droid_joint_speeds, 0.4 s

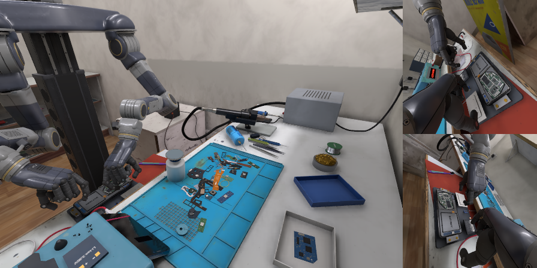R joints 20 -6 18 116 46 -94 -77, 360 -255 762, 20 1 -98, 66 74 14, 42, tips 15 7 117, 15 85 119, 7 43 74, -10 40 66, -21 39 59. L joints 12 34 -71 91 36 -62 -34, 405 -110 743, 29 2 -96, -1 100 2, 31, tips 15 -15 113, 16 -78 113, 6 -44 73, -10 -40 65, -21 -39 59. Torso joints 505. Base. Camera 881 -358 1149, -52 73 -45, 82 57 -4

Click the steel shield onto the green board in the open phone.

[0.00, 0.00, 0.00, 0.00, 0.00, 0.00, 0.00, 0.57, 0.000, 0.000, 0.000, 0.000, 0.000, 0.000, 0.000, 0.000, 0.000, 0.000, 0.000, 0.000, 0.000, 0.000, 0.000, 0.09, -0.04, -0.07, -0.05, -0.08, 0.18, -0.20, 0.63, -0.002, 0.003, -0.004, -0.001, -0.005, -0.003, 0.000, 0.000, 0.000, 0.000, 0.000, 0.000, 0.000, 0.000, 0.000, 0.000, 0.000, 0.000, 0.000]
